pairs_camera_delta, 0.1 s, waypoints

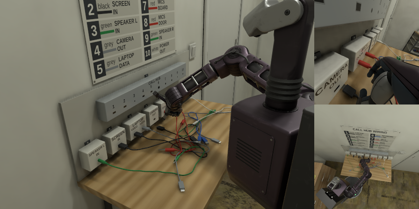R 43 58 1092, -36 75 56, 49 -36 79, 17, tips 13 19 91, 14 60 91, 6 36 62, -8 34 56, -18 33 50. Base. Camera 1422, -5 -92 -40

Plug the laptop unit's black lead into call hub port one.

position x=-12 y=+39 z=+26 rotation rx=+0.0 ry=-0.3 rz=-0.1 grip=+1 index index_x=+0 index_y=+0 index_z=+0 middle middle_x=+0 middle_y=+0 middle_z=+0 ring ring_x=+0 ring_y=+0 ring_z=-1 little little_x=+0 little_y=+0 little_z=+0 | base forward=+0 left=+0 turn_left=+0.0
